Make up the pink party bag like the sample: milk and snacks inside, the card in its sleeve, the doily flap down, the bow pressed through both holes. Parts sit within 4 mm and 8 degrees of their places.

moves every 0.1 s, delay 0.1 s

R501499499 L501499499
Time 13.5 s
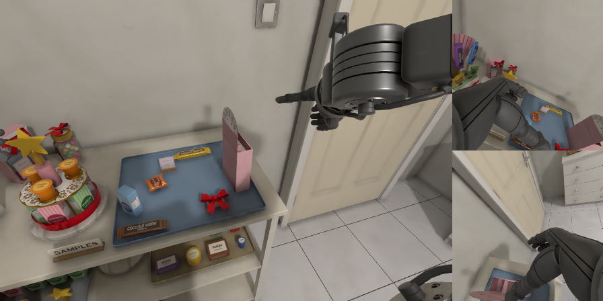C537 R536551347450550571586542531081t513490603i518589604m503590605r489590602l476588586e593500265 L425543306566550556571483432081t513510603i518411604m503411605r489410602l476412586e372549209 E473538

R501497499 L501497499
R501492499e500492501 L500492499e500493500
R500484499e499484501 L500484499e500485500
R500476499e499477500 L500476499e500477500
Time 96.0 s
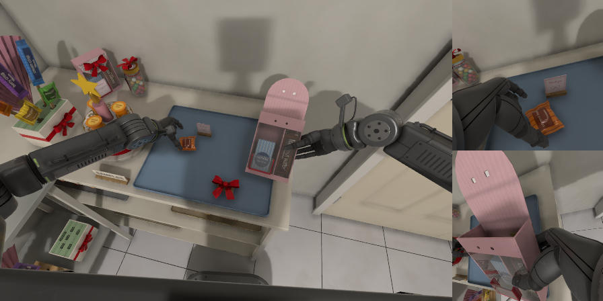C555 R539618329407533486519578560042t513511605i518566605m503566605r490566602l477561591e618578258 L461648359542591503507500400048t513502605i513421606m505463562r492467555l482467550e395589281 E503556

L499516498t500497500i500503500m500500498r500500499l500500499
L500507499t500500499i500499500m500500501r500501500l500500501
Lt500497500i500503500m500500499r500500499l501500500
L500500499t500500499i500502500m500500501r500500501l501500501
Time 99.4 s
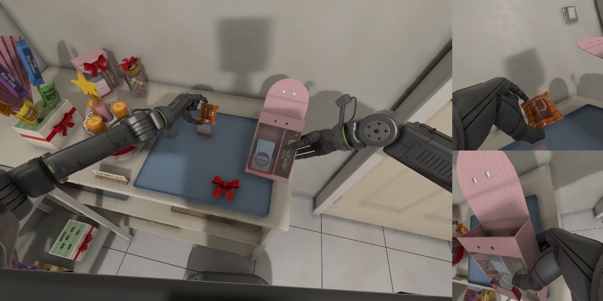C555 R539618329407533486519578560042t513511605i517566605m503566605r490566602l477561591e618578258 L483621366564570531473559424035t513494604i512429606m505463558r492465551l482467547e398591283 E503556

L522479504515518500500
L522479503514518501500
L522479501514518503500
L522480501513518504500
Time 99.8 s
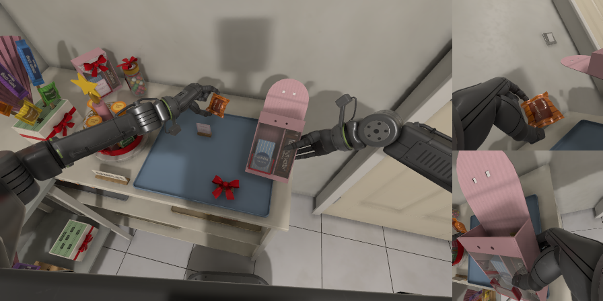C555 R539618329407533486519578560042t513511605i517566605m503566605r490566602l477561591e618578258 L491614368571565528458570443035t513494604i512429606m505463558r492465551l482467547e401584291 E503556

L522481500512518506500
L522481499511518507500
L523482498511518508500
L523483497510518509500
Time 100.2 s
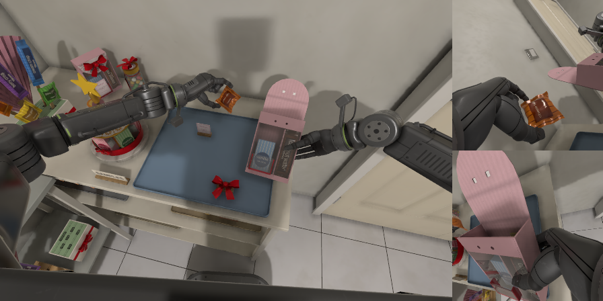C555 R539618329407533486519578560042t513511605i517566605m503566605r490566602l477561591e618578258 L499607368572566522443574464035t513494604i512429606m505463558r492465551l482467547e407575300 E503556

L523483496510518511500
L523483495510517512500
L523484494509516513500
L523485493509515514500t501495500l500499499
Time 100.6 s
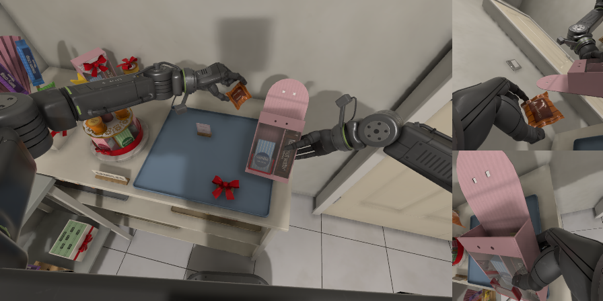C555 R539618329407533486519578560042t513511605i517566605m503566605r490566602l477561591e618578258 L507602367567573516428569487035t513494604i512429606m505463558r492465551l482467547e414565307 E503556

L523485492509514516500
L523486492509513517500
L523486491508512518500
L523487490508511518500
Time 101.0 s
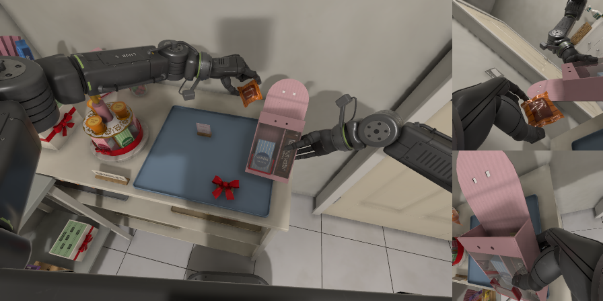C555 R539618329407533486519578560042t513511605i517566605m503566605r490566602l477561591e618578258 L515598364555583514416554507035t513494604i512429606m505463558r492465551l482466546e423553311 E503556

L523487489508509519500
L523488489508508520500
Rt500531492m501489497l501500500 L523488488508507521500
L523489488508507521500
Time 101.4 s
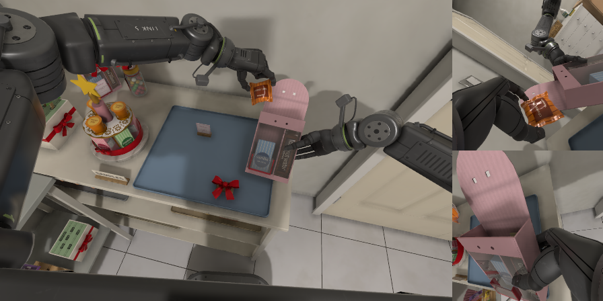C555 R539618329407533486519578560042t513511605i517566605m503566605r490566602l477561591e618578258 L523594361536592517408533521035t513494604i512429606m505463558r492465551l482466546e435539313 E503556

L523489487508507521500
L523492489508506520500e543475495
L521503494507505515500t499496500e537494498
L518514500504503510500e531511501
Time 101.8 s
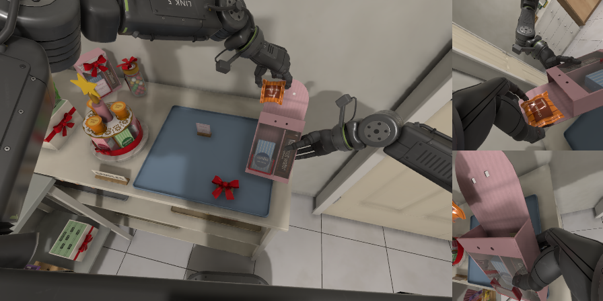C555 R539618329407533486519578560042t512511605i517566605m504566605r490566602l477561591e617578258 L531592358514596524405507530035t513494604i512429606m505463558r492465551l482466546e449529312 E503556

L511515502502501505500
hold
L500502499
hold
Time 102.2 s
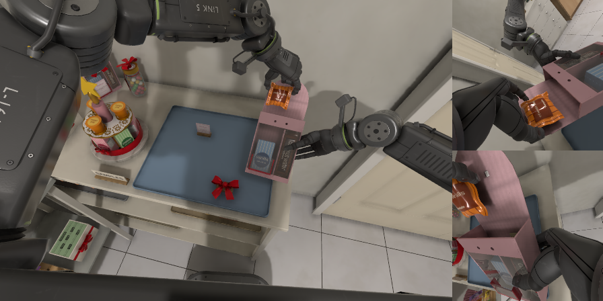C555 R539618329407533486519578560042t512511605i517566605m504566605r490566602l477561591e617578258 L534596358508596526405500532035t513494604i512429606m505463558r492465551l482466546e454532312 E503556

hold
hold
hold
L498499499
hold
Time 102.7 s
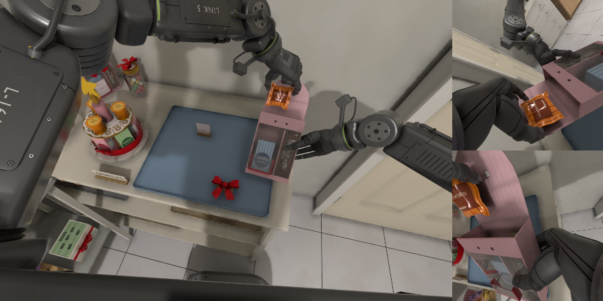C555 R539618329407533486519578560042t512511604i517566605m504566605r490566602l477561591e617578258 L534596358509596526405500532035t513494604i512429606m505463558r492465551l482466546e454532312 E503556

hold
hold
L498504496494500501500
L497510493488499502500
L496515488488499502500
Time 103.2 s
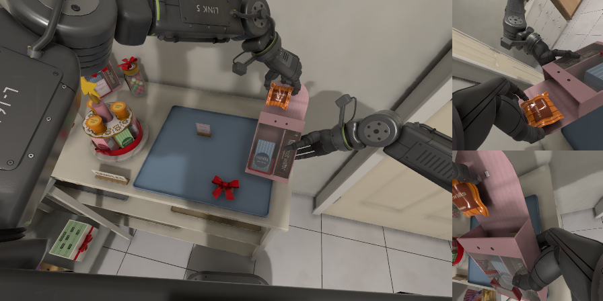C555 R539618329407533486519578560042t512511604i517566605m504566605r490566602l477561591e618578258 L534597358508597523405500532035t513494604i512429606m505463558r492465551l482466546e455534312 E503556

L494517485492499502500
L493518481496499501500
L492518481t500497500e488508503
L494512486499500500500t500499500i500501500
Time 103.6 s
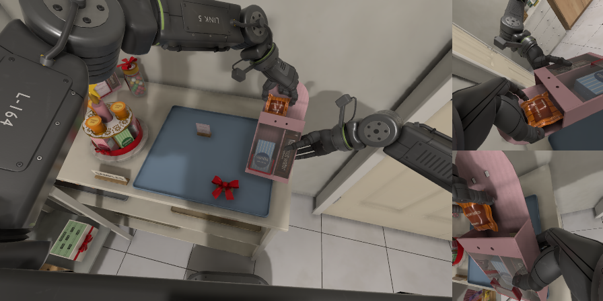C555 R539618329407533486519578560042t512511605i517566605m504566605r490566602l477561591e617578258 L532603353506599513405501530035t513494604i512429606m505463558r492465551l482466546e453536313 E503556

Lt500501500i500499500
L498501497t500501500i500498500
Lt500502500i500498500
Rt502531492i500482496r500496499 Lt500503500i500498500
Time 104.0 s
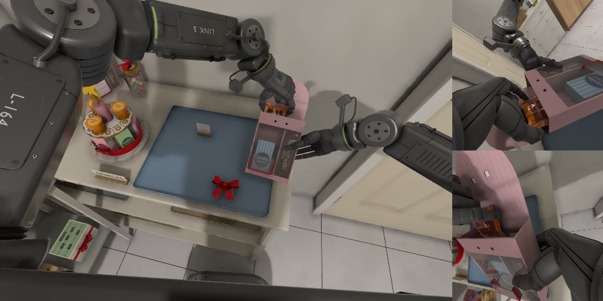C555 R539618329407533486519578560042t512511605i517566605m504566605r490566602l477561591e618578258 L532606350506599513405501530037t512495604i512427605m505463558r492465551l482466546e451537313 E503556

L499499498t500505500i500495500m500500501r500500501l500500501
Li500495500m500500503r500500502
Lm500500503l500500501
Lm500500503r500500502l500500501
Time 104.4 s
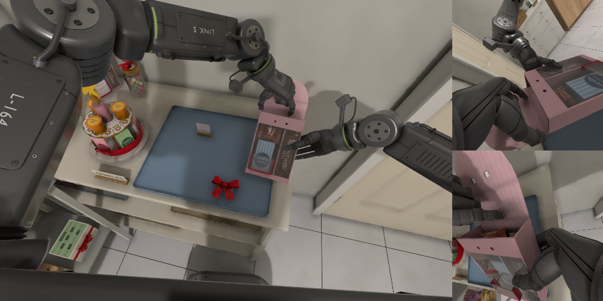C555 R539618329407533486519578560042t512511605i517566605m504566605r489566602l477561591e618578258 L532606350506599513405502530044t512500604i512422606m505464560r492465552l482466547e451537313 E503556

Ll500500501
Lr499500502l500500501
Lm500500501l500500501
hold
Lr500501501
Ll500501501
L499497499
L499486500
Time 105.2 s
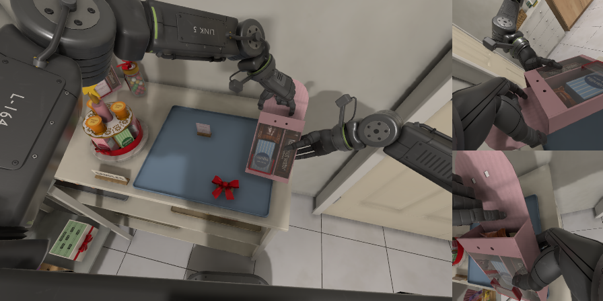C555 R539618329407533486519578560042t512511605i517566605m504566605r489566602l477561591e617578258 L532606350506599513405501531045t512500604i512422606m505464562r491466555l482467549e451537313 E503556

L499474500l501500501
L499465501
L499465500
L499475500
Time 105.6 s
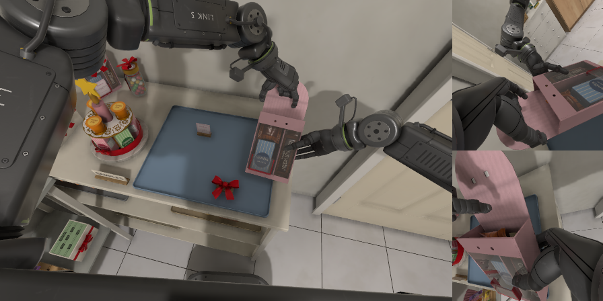C555 R539618329407533486519578560042t512511605i517566605m504566605r489566602l477561591e618578258 L532596351506599513405502530045t512500604i512422606m505464562r491467556l482467550e451532312 E503556

L499487500
hold
hold
hold
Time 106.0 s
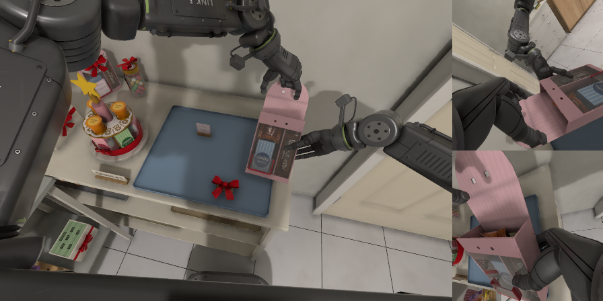C555 R539618329407533486519578560042t512511605i517566605m504566605r489566602l477561591e617578258 L532593351506599513405501530045t512500604i512422606m505464562r491467556l482467550e451530312 E503556

hold
hold
L498499498
hold
L498499498
L499499498
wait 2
Li501499500
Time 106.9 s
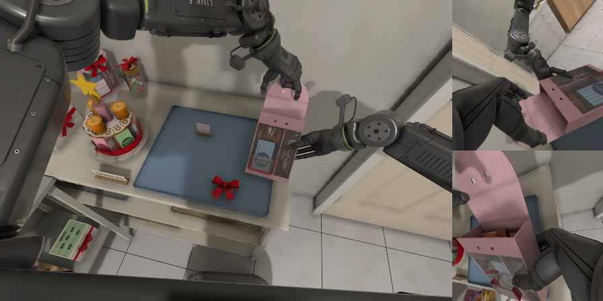C555 R539618329407533486519578560042t512511605i517566605m504566605r489566602l477561591e618578258 L532593351506599513405501531045t512500604i512422606m505464562r491467556l482467550e451530312 E503556

Lt500503500i502496500m500499510
Rt502531492m500489497r500496500l500500501 Lt500506500i505493500m499488530
Lt500508499i505492499m499469539
Lt500507499i505494499m500452530
Lm501460512
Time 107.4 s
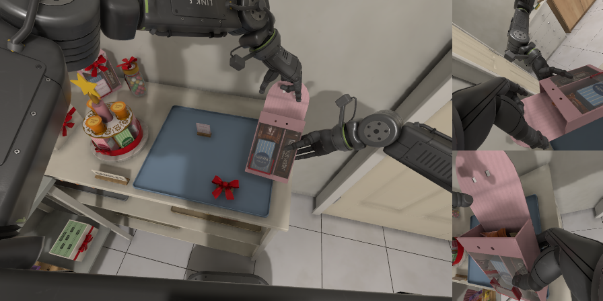C555 R539618329407533486519578560042t512511605i517566605m504566605r489566602l476561592e617578258 L532593351506599513405501531066t512507604i517413605m504444600r491467556l482467550e451530312 E503556

Lm501476501
hold
hold
R500501502507500498500 L504489501499497492500t500495501i500508501m500506500
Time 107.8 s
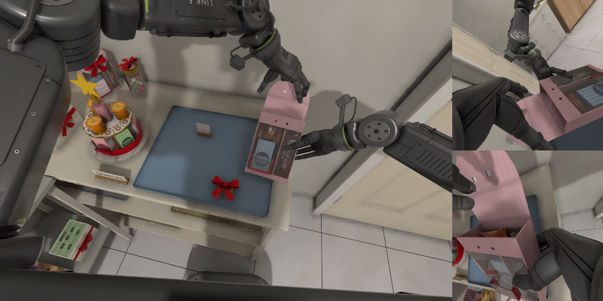C555 R539618329407533486519578560042t512511605i517566605m504566605r489566602l476561592e617578258 L532593351506599513405501531081t512510603i520411604m505411605r491467556l482467550e451530312 E503556

R501503505513500496500 L510479503498495485500t500489501i500513501m500512500
R501504507517500495500 L515472505497492480500t500485501i500513500m500512500
R501505508518500495500 L516471505497492478500t500487500i500511500m500512500
R502505508518500494500 L517471506496492477500t500488500i500512500m500512500
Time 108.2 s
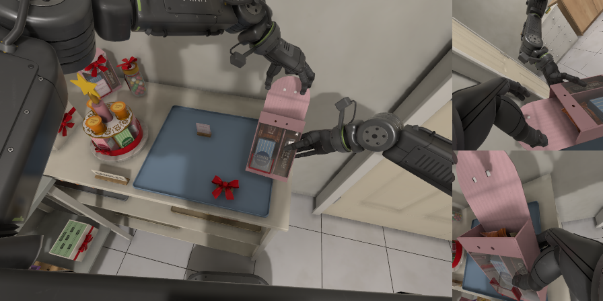C555 R539620331408539491522567570042t512511605i517566605m504566605r489566602l476561592e618579256 L536586352521597511405518524061t513498605i519425605m505423605r491467556l482467550e446532313 E503556

R502505508519500494500 L517471506496492477500t500487500i500512500m500512500
R502505508519500494500 L516471507496491478500t500488500i500512500m500512500
R502506507519500495500m500489497l502500499 L514473507497491479500t500490500i500505500m500511500
R502505507518500495500 L510475509496490479500t500497500i500505500m500505500
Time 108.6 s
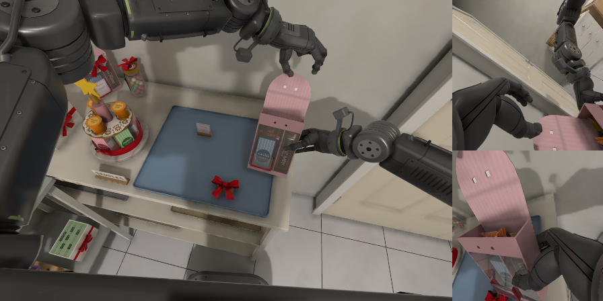C555 R541622335412547501526548584042t512511605i517566605m503566605r489566602l476561592e618580254 L543576355545589510411543513031t512483605i519440605m505438605r491467556l482467550e443538314 E503556

R501505507517500495500 L507477511496489480500t500497500m500503500
R500503505512500496500 L502480514495487482500t500498499m500502499
L498483516495486483500t500496499i500503499m500503499r500500498l500500498
L494486518494485485500t500499500i500501500m500501500r500499500l500501500
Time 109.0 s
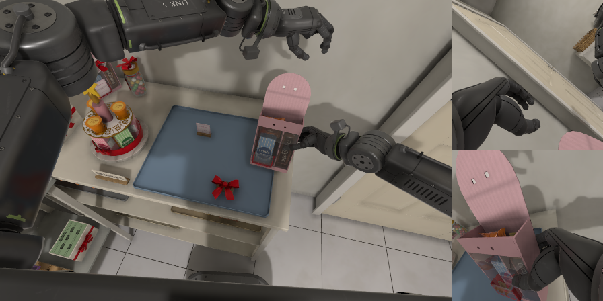C555 R541624338415551509528531591042t512511605i517566605m503566605r489566602l477561591e617583253 L547568359562577513422563499023t512479604i519443605m505443605r491467555l482467550e439544314 E503556

L489489521493484486500t500497500i500502500m500501500r500499499l500500499
L485491523493482487500i500501500m500501500r500499498l500500499
L481494526492481488500t500501500i500499500m500499500r500500501l500500501
L479495527492481489500r500500501
